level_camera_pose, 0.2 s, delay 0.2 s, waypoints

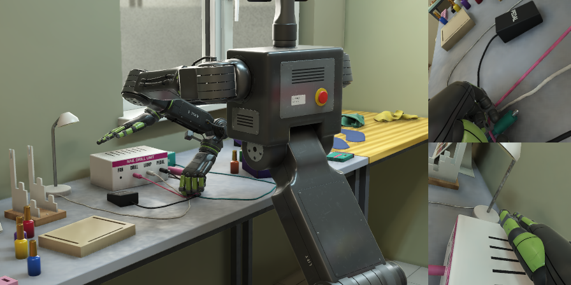R -272 473 2167, -12 96 -26, -94 -20 -29, 31, tips 55 104 75, 27 145 95, 5 154 102, -18 145 97, -40 122 86. L -66 576 1994, 0 100 0, 61 0 79, 7, tips 19 -31 106, 18 -62 107, 6 -43 74, -10 -41 66, -21 -39 60. Base. Camera 573, 0 20 98, 100 0 0
R432618792488596474406480471031t500500500i500500500m500500500r500500500l500500500 L483644748500600500561500579007t500500500i500500500m500500500r500500500l500500500 B500500500

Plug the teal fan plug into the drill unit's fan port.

R432618792488596474406480472030i500501499l500500501 L484645748501600500561500579008t499500500i499499500
